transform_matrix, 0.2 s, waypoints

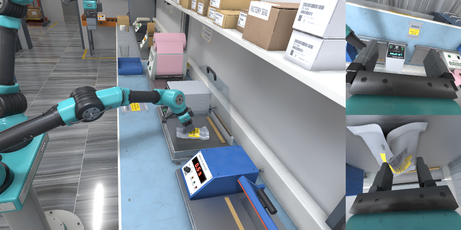R 916 -22 952, 49 -1 -87, 2 100 0, 50. L 478 230 1390, 0 0 -100, 0 100 0, 94. Camera 590 -902 1605, 22 82 -54, 97 -22 6
right matrix: -0.871 0.016 0.492 0.916 0.012 1.000 -0.011 -0.022 -0.492 -0.004 -0.871 0.952; gripper: 0.050
left matrix: -1.000 0.000 0.001 0.478 0.000 1.000 0.000 0.230 -0.001 0.000 -1.000 1.390; gripper: 0.094

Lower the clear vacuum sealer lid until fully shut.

right matrix: -0.870 0.016 0.493 0.915 0.012 1.000 -0.012 -0.022 -0.493 -0.005 -0.870 0.954
left matrix: -1.000 0.000 0.001 0.478 0.000 1.000 0.000 0.229 -0.001 0.000 -1.000 1.390
